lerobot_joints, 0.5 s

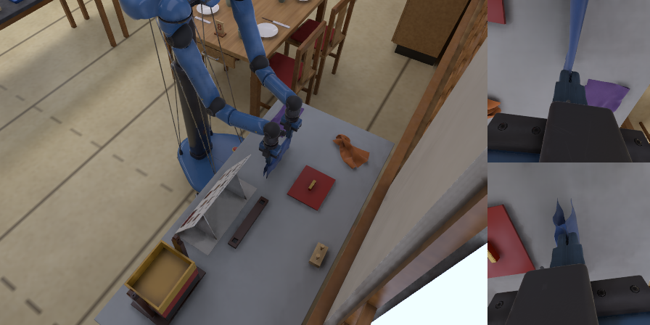R joints 2 22 83 0 -105 87, 566 -232 147, 0 0 -100, -100 -1 0, 2. L joints -27 32 65 0 -98 -62, 565 -36 145, 0 0 -100, -100 -1 0, 2. Torso joints 784. Base. Camera 1022 -1120 1531, -33 48 -82, 83 56 0
{"right_j1.pos": 2.0, "right_j2.pos": 21.7, "right_j3.pos": 83.1, "right_j4.pos": 0.2, "right_j5.pos": -104.7, "right_j6.pos": 87.2, "right_grip.pos": 2, "left_j1.pos": -27.4, "left_j2.pos": 32.4, "left_j3.pos": 65.5, "left_j4.pos": 0.1, "left_j5.pos": -97.7, "left_j6.pos": -62.1, "left_grip.pos": 2, "t1.pos": 784.1, "forward.pos": 0.0, "left.pos": 0.0, "turn_left.pos": 0.0}

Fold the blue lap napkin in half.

{"right_j1.pos": 2.2, "right_j2.pos": 20.4, "right_j3.pos": 82.7, "right_j4.pos": 0.1, "right_j5.pos": -103.0, "right_j6.pos": 87.1, "right_grip.pos": 0, "left_j1.pos": -27.8, "left_j2.pos": 31.1, "left_j3.pos": 65.3, "left_j4.pos": 0.0, "left_j5.pos": -96.3, "left_j6.pos": -61.8, "left_grip.pos": 0, "t1.pos": 784.1, "forward.pos": 0.0, "left.pos": -0.1, "turn_left.pos": 0.0}
